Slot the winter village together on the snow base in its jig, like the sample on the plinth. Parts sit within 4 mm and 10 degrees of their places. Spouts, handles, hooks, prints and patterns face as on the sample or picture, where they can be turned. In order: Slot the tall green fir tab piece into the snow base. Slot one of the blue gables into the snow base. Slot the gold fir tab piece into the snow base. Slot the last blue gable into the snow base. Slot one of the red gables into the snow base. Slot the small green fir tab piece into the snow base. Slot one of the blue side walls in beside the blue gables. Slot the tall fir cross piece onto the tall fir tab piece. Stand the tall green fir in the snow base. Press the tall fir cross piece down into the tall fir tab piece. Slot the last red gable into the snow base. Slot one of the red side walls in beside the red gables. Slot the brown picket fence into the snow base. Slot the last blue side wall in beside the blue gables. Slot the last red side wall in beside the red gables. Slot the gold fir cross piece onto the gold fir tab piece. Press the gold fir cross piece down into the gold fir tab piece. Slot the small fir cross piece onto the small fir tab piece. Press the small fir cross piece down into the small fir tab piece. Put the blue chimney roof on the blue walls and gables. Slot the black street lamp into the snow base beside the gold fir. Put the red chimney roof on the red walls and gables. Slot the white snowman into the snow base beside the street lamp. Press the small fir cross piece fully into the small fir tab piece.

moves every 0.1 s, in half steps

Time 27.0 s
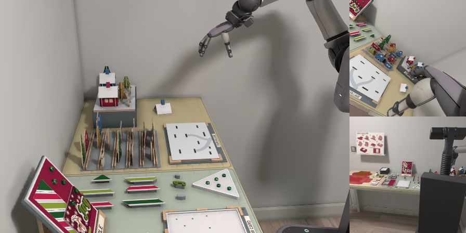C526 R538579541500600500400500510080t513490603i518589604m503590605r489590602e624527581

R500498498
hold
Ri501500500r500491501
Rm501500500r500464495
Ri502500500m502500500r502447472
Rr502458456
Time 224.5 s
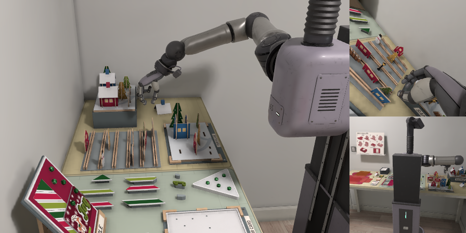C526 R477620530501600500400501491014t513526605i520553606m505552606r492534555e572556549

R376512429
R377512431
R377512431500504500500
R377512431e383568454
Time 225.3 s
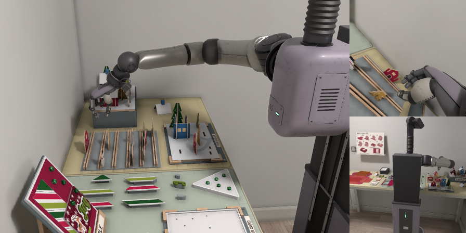C526 R439625510500600500400500494014t513526605i520553606m505552606r492534555e535576538

R416512452502502501500
R431514459
R452520470
R470522480
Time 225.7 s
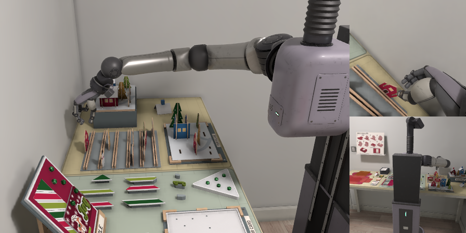C526 R429627504500600500400500494014t513526605i520553606m505552606r492534555e524579528

R487518491
hold
R501504498500502500500
hold
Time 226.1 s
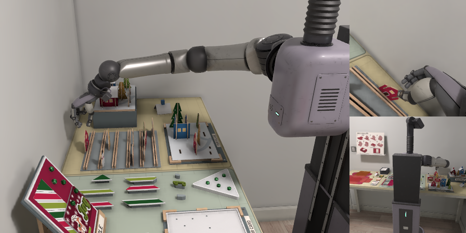C526 R427629503500600500400500495014t513526605i520553606m505552606r492534555e522580526

hold
hold
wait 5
R504504498e504510501
R506512499500498503500
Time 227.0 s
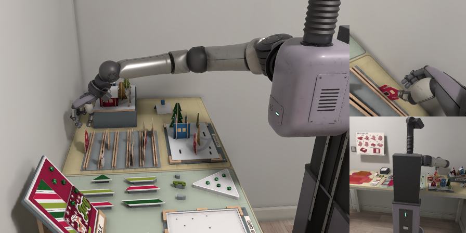C526 R428630503500600500400500495014t513526605i520553606m505552606r492534555e522580526

R506528499
R503536500
R503536500
R501526498
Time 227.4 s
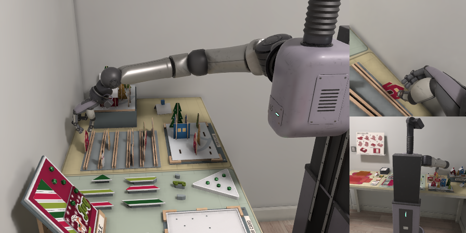C526 R428635503499600500400499494014t513526605i520553606m505552606r492534555e523582526

R501514498
hold
hold
hold
hold
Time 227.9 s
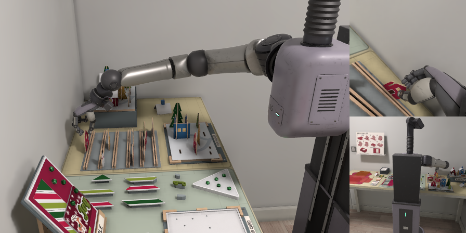C526 R428637503499600500400499494014t513526605i520553606m505552606r492534555e523583525

Rt500505500i500494500m500494500
hold
Rt500505500i500493500m500494500
Rt500505500i500493500m500494500
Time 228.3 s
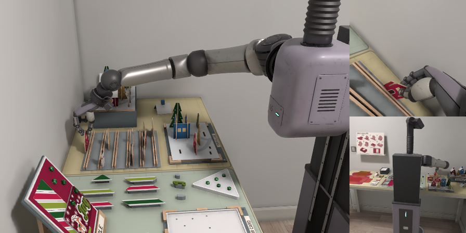C526 R428637503499600500400499494003t513531605i520547606m505546606r492534555e523583525

Rt500505500
Rt500503500m500498499
Rt500506498i499496498m500497498r500500499
Rt500507497r500500497
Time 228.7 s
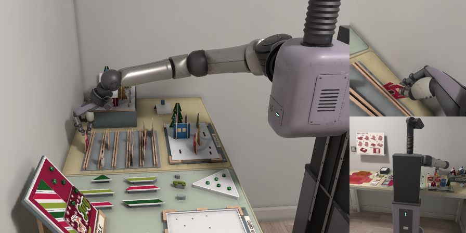C526 R428637503499600500400499494000t513532605i521543606m506544606r492534555e523583525

hold
Rt501506498
R502498497r500500498
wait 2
Rr500501498
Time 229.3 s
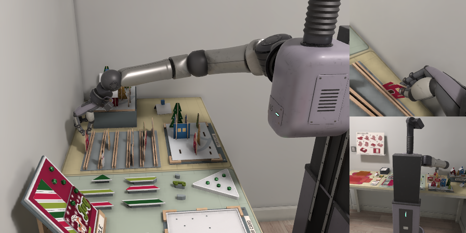C526 R428637503499600500400499494000t513532605i521544605m506544606r492534551e523583525

hold
R501490498t501510497i498496499m499495497
R501476498t502511496r500501498
R501454498i498495498m499494497
R501432498
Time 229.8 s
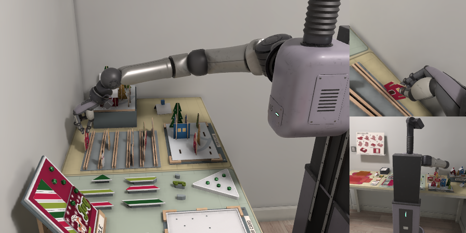C526 R428634503499600500400499495000t513533604i520544606m505544605r492536548e523582526

R501412498i499494498r499501499e499474509
R503398500e500470510
R503408500e500474507
R504438498
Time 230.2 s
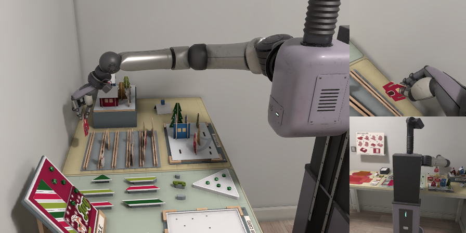C526 R428620503499600500400499495000t513533604i520544606m505544605r491537547e523577527

R502468497
hold
hold
hold
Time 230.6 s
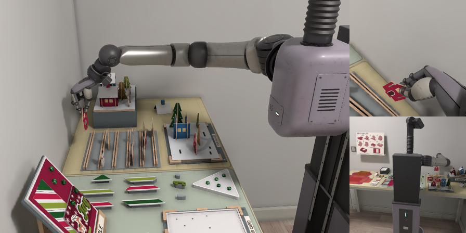C526 R428617503499600500400499494000t513533604i520544606m505543605r491537547e523576527

hold
B499503500
B495512500
B489526500
R506494492 B484539500
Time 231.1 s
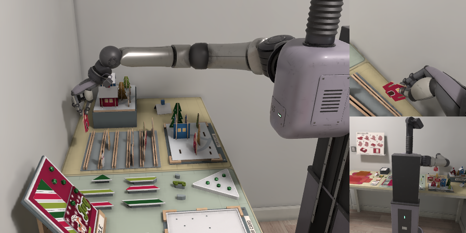C526 R430617500500600500400500495000t513533604i520544606m505543605r491537547e526576523

B480549500
B477555500
B476557500
B477556500
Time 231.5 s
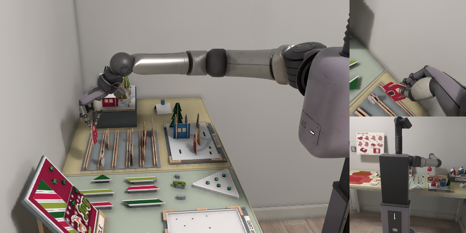C526 R442616477499600500400499494000t513533604i520544606m505543605r491537547e537576502

B479551501
B482543501
B486532500
B492519500
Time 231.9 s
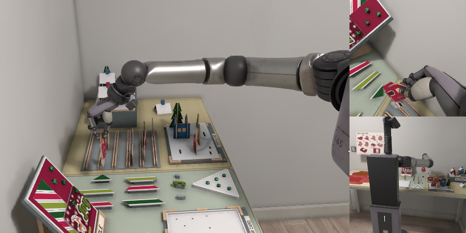C526 R452616459499600500400499494000t513533604i520544606m505543605r491537547e547576484

hold
hold
Rt500510497m500495498
hold
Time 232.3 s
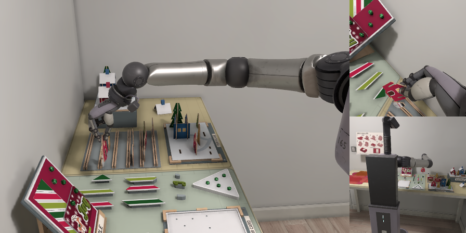C526 R452617459499600500400499494000t513532604i520544606m506544605r491537547e548576482

hold
hold
hold
hold
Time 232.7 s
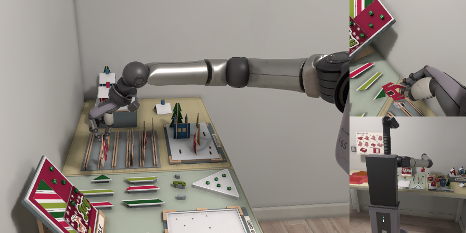C526 R453617458499600500400499494000t513532605i520543606m506544606r491537547e548576482

R517502510
R533504522
R556510538500498503500t501511496
R572514550
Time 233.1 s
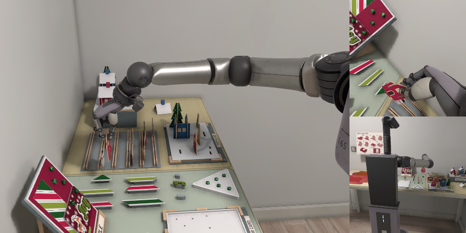C526 R456617461499600500400499494000t513532605i520543606m506544606r491537547e551576486

R587518564
R599520572498498503500
R607522578498496503500
R613524580
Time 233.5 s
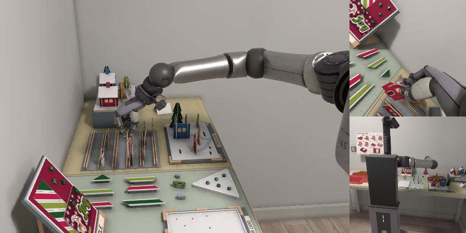C526 R470621472497600500400497493000t513533604i520544606m506544606r491537547e566572497

R616524582499496502500
R616524582499498502500
R613524580499496502500
R608524579498498503500
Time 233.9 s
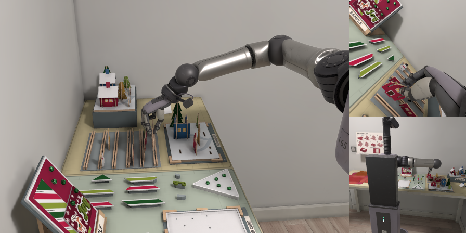C526 R488625485496600499401496491000t513533604i520544606m506544606r491537547e584564503

R599520572499498504500e581442507
R589520565e568448502
R573520553500498503500e553458499
R558522542e534472498
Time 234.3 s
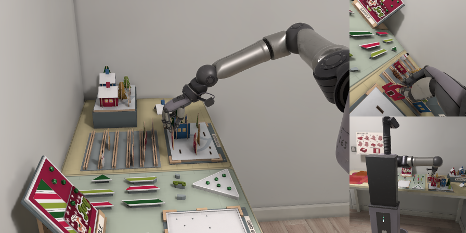C526 R502628495493600498401493490000t513533604i520544606m506544606r491537547e596556504

R539526528
R523526517
R510520507
hold
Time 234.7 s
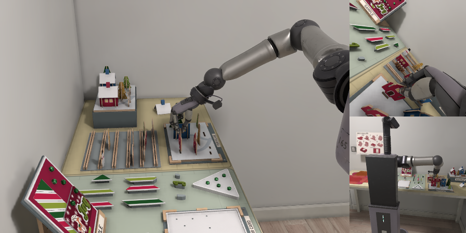C526 R507632500493600498401493490000t513533604i520544606m506544606r491537547e598554504

hold
hold
Rt502511496i499495498
Rm498494496
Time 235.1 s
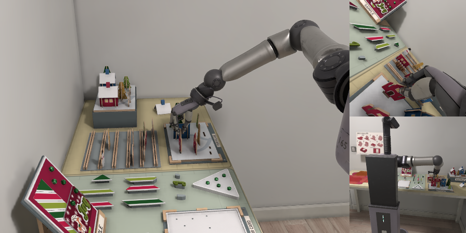C526 R507633500493600498401493490000t513533604i521544606m506544606r491537547e598555504

hold
hold
Rm500495498
hold
